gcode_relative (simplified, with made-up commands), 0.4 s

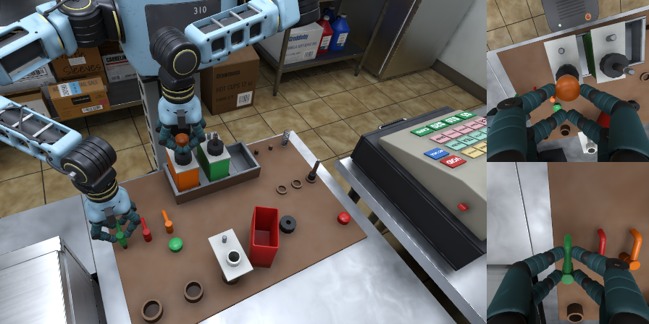R 463 -303 66, 7 0 -100, 0 100 0, 4, tips 18 -10 129, 19 10 129, -19 14 130, -19 -15 130. L 399 -120 211, 0 0 -100, 26 97 0, 26, tips 18 21 131, 19 -22 131, -19 -8 126, -19 6 126. Base. Camera 862 -257 703, -55 36 -75, 46 88 9

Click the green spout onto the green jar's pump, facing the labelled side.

T1 G91 G1 X0.3 Y0.2 Z3.2 A0.0 B0.0 C0.0 S0.0
T1 M100 (thumb) 0.0 -1.2 0.2
T1 M100 (index) 0.0 3.1 1.1
T1 M100 (middle) 0.0 2.1 1.0
T1 M100 (ring) 0.0 -2.1 1.0
T2 G91 G1 X0.1 Y0.0 Z7.5 A0.0 B0.0 C0.0 S11.4
T2 M100 (thumb) 0.0 1.1 0.1
T2 M100 (index) 0.0 -1.2 0.2
T2 M100 (middle) 0.0 -2.1 0.1
T2 M100 (ring) 0.0 2.1 0.1
